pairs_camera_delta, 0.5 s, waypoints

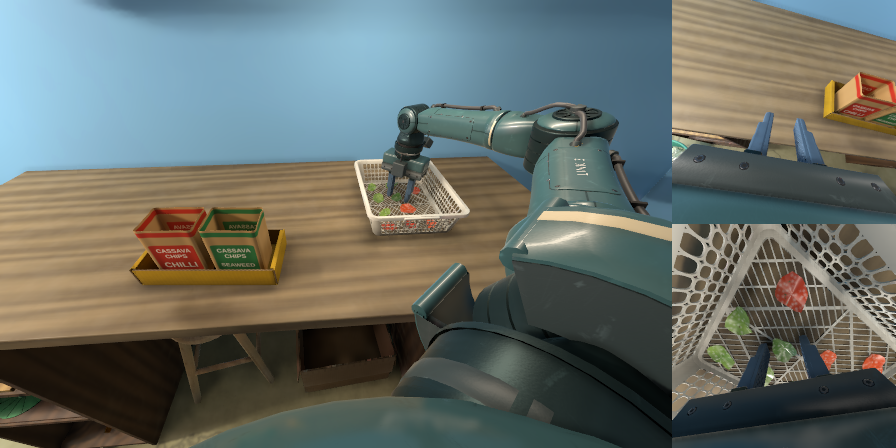R 180 -85 716, -1 77 64, 81 39 -45, 42. L -522 56 298, -2 6 100, 100 -3 2, 30. Base. Head -41 40. Camera 411, 0 -77 -64

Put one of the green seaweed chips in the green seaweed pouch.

R: position x=+0 y=+1 z=+0 rotation rx=+0.3 ry=-0.4 rz=+0.0 grip=-7 | L: position x=+0 y=+0 z=+0 rotation rx=+0.0 ry=-0.1 rz=+0.0 | base forward=+0 left=+0 turn_left=+0.0 | head pan=+0.1 tilt=+0.0
